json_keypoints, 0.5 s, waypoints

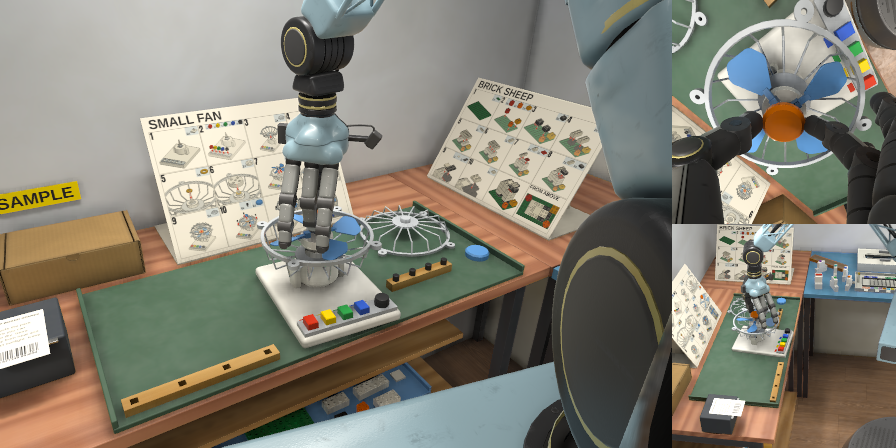R 723 2 167, 1 0 -100, -86 50 -1, 41, tips 0 -34 176, 30 95 176, 0 31 178, -30 96 176. Camera -49 235 566, 84 -29 -46, -32 -95 1
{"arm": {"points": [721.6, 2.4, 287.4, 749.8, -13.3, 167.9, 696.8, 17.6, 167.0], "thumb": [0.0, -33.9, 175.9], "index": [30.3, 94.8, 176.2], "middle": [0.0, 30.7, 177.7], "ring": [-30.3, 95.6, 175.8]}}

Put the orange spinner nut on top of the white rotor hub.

{"arm": {"points": [721.0, 2.7, 278.3, 743.9, -8.4, 158.7, 703.7, 15.1, 157.9], "thumb": [0.0, -27.2, 174.0], "index": [30.3, 94.5, 176.3], "middle": [0.0, 22.2, 175.5]}}
